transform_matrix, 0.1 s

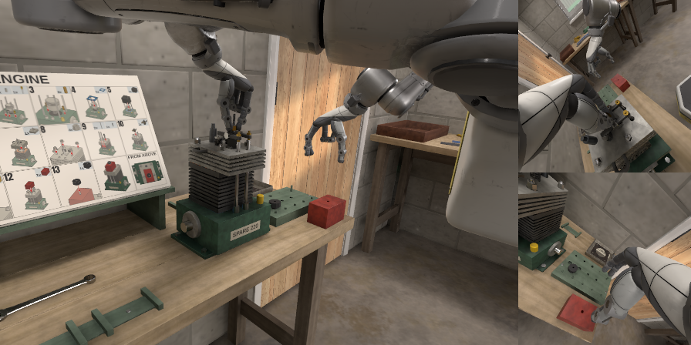R 531 -297 202, 0 0 -100, 100 -1 0, 83, tips 10 1 134, 26 101 136, 7 100 135, -11 44 71. L 614 -25 295, 1 0 -100, 16 99 0, 1, tips 17 -39 134, 17 -63 136, 7 -48 71, -11 -45 62. Base. Camera 42 512 422, 64 -71 -29, -73 -68 6
right matrix: 0.006 1.000 0.001 0.531 1.000 -0.006 0.005 -0.297 0.005 0.001 -1.000 0.202; gripper: 0.083; thumb: 0.010 0.001 0.134; index: 0.026 0.101 0.136; middle: 0.007 0.100 0.135; ring: -0.011 0.044 0.071
left matrix: -0.988 0.157 0.009 0.614 0.157 0.988 0.003 -0.025 -0.008 0.004 -1.000 0.295; gripper: 0.001; thumb: 0.017 -0.039 0.134; index: 0.017 -0.063 0.136; middle: 0.007 -0.048 0.071; ring: -0.011 -0.045 0.062
base: 0.000 0.000 0.000

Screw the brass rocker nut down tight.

right matrix: 0.005 1.000 0.000 0.531 1.000 -0.005 0.004 -0.297 0.004 0.000 -1.000 0.202; thumb: 0.011 0.002 0.134; index: 0.026 0.100 0.136
left matrix: -0.936 0.351 0.000 0.614 0.351 0.936 -0.001 -0.026 0.000 -0.001 -1.000 0.295; gripper: 0.000; thumb: 0.017 -0.040 0.134; index: 0.017 -0.061 0.135; middle: 0.007 -0.048 0.072; ring: -0.011 -0.044 0.064
base: 0.000 0.000 0.001
